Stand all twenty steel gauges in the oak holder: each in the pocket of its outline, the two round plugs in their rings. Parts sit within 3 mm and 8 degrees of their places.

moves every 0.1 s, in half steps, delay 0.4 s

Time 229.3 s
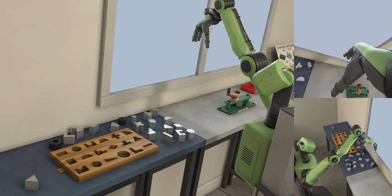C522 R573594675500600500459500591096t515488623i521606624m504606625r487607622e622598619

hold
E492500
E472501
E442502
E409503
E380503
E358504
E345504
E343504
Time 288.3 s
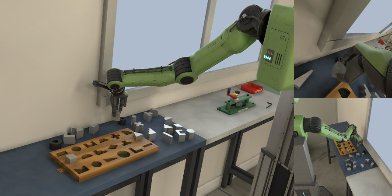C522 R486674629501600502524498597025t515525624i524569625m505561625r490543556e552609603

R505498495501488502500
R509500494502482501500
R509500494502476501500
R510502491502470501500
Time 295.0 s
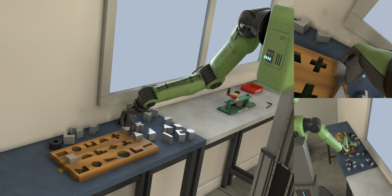C522 R500687618499600501448498585045t515516625i523577626m506577626r490540566e582616618

R500486500
R502496499500500500500
hold
R500500500
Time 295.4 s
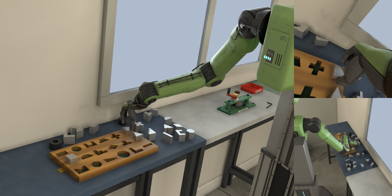C522 R500680618498600504448495585045t515516625i523577626m506577626r490540566e581614621

hold
hold
R499500502500500500500
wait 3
Ri500501500m500499499
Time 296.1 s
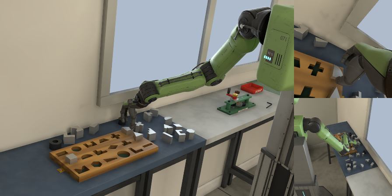C522 R500680618498600505448495585045t515516625i523577626m506577626r490540566e582614621

Rt500494501i499508502m499490495
Rt500483501i496519501m499477480
Rt500476499i495523499m499470462
Rt500478497i494520496m500478458
Ri497511497m501491474
Ri497505498m501498489
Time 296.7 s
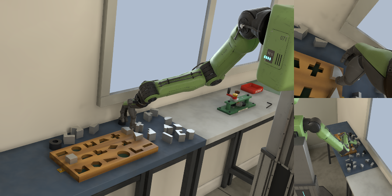C522 R500680618498600505448495585048t515513625i523582627m506571622r490540566e581614621

Rm501500494
hold
Rt500510502i499497501m500500497
R505500509500500506500t500518501i500489501
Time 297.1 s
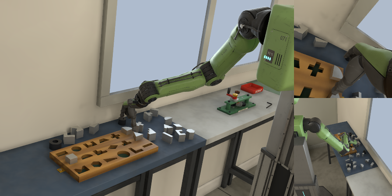C522 R500680618498600505448495585070t515489623i517606624m506544579r490540566e581614621

R512500522497500513500t500516501i500488501
R523500537495502520500t500512500i500488500
R533498551492502523500t500513500i500489500
R541500557488502524500t500515500i500488500
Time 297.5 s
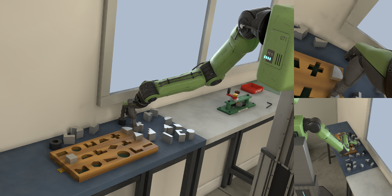C522 R500680618498600505448495585065t515493624i515603625m506544574r490540566e582613622

R545502558485500521500t500513500i500488500
R546502554481500515500t500503500i500489500
R542500547482502511500t500501500i500495500
R535500536485502506500t500501500i500495500
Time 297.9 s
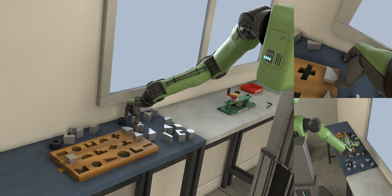C522 R505680627483599501450491586038t515511624i515586626m506544574r490540566e589603634

R523500525490502503500t500503500
R513500511t500505499i500492499m500500499
Rt500501500i500499500m500499500
R502500499500500500500m500500501
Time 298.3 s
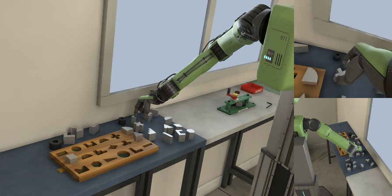C522 R513680637472595488451497587025t515519624i515575626m506544574r490540566e591587645

Rm500500501
hold
hold
hold
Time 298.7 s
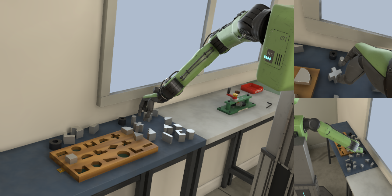C522 R516680640472595486452499588019t515522624i515570625m506543574r490540566e591584646

hold
R502498499
hold
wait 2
R495508497
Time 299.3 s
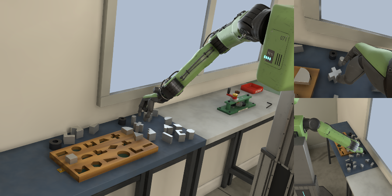C522 R516680640472595485452499588021t515521624i515572626m506543575r490540566e591584646

R488516493500498500500
R483524490
R485530490
R490532492499500498500
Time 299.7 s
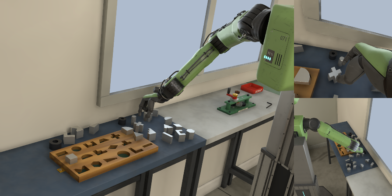C522 R516680640472595486452499588021t515521624i515572626m506543575r490540566e591585645

R495528497
R498520501499500498500
R500514500
R500508500
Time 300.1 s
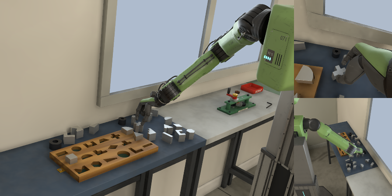C522 R513686638473595485451500587021t515521624i515572626m506543575r490540566e594595640

hold
hold
hold
Rt500506500i499495500
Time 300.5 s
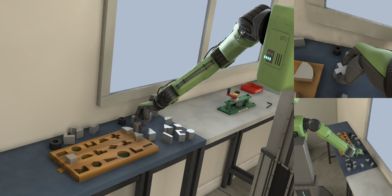C522 R513690638474595485451501587021t515521624i515572626m506543575r490540566e594599638

hold
Ri500494500
Rt500505500i500494500
Rt500499500i501494500
Rt500502499i500496499
Rt501510498i502490497m500500498r500500498
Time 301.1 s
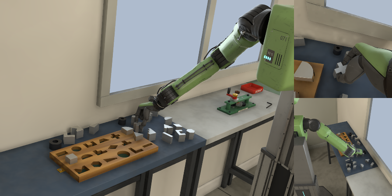C522 R513690638474595485451501587015t515526624i515568626m506543575r490540566e594599638

Rt502519495i502485495m500500497r500500497
Rt502520494i503483494m500500497
Rt502520494i503482494m500500497r500500497
Rm500500497r500500497
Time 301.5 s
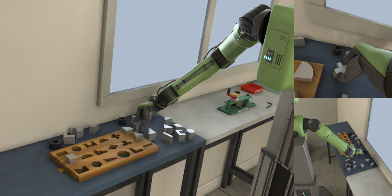C522 R513690638474595485451501587013t515526624i515564626m506543575r490540566e594599638

Rm500500497
Rm500500497r500500497
hold
R500490500m500500497r500501497
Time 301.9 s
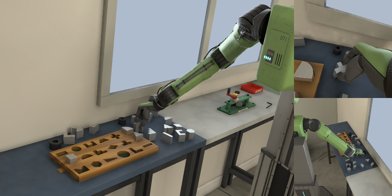C522 R513690638474595485451501587009t515529624i516564625m506544571r490540562e594599638

R500474500501500502500
R500450500501500504500m500500497r500501498
R502426499502500506500
R501430496502504506500
